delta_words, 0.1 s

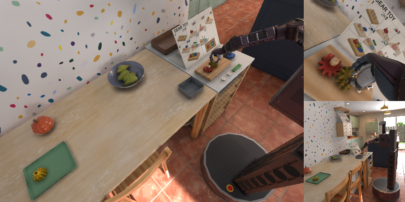R 360 736 845, 0 100 0, -66 0 75, 18, tips 13 24 104, 20 54 105, 5 54 105, -8 34 51, -18 33 46. Base. Camera 809, -9 81 59, 99 11 0

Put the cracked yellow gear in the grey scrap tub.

R up 3 close 15t501510497i499493498m500497498r500500499l501500498 B500500500
